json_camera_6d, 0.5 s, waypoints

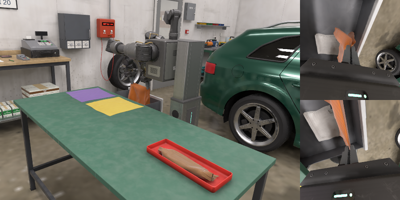R -16 -105 2009, 10 86 50, 71 -41 57, 4. L -162 -160 2151, 16 88 44, 71 -41 57, 2. Base. Camera 1389, 5 -95 -31
{"right": {"position": [-0.016, -0.105, 2.009], "rotation": [-0.695, -0.300, 0.653, 0.712, -0.413, 0.568], "gripper": 0.004}, "left": {"position": [-0.162, -0.160, 2.151], "rotation": [-0.683, -0.222, 0.695, 0.712, -0.412, 0.568], "gripper": 0.002}, "base": [0.000, 0.000, 0.000]}

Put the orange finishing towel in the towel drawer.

{"right": {"position": [0.018, -0.065, 2.051], "rotation": [-0.692, -0.273, 0.668, 0.698, -0.491, 0.522], "gripper": 0.005}, "left": {"position": [-0.127, -0.120, 2.193], "rotation": [-0.681, -0.228, 0.696, 0.698, -0.491, 0.522], "gripper": 0.004}, "base": [0.000, 0.000, 0.000]}
